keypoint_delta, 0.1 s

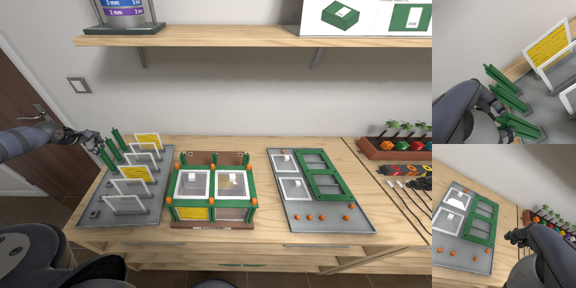R 467 343 155, 0 100 0, 31 0 95, 96, tips 15 -12 123, 21 106 124, 4 106 125, -13 107 122, -28 104 102. L -515 519 491, 0 100 0, 4 0 -100, 7, tips 15 -30 124, 16 -60 125, 6 -44 70, -10 -40 62, -21 -40 56. Base. Head 18 44. Camera 693, 0 70 72, 100 0 0

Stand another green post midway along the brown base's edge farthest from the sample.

R500500500t500500500r500500500l500500500 L503475499500500507500500494t504467486i507533483m500500497r500500497l501499498 B500500500 E500500
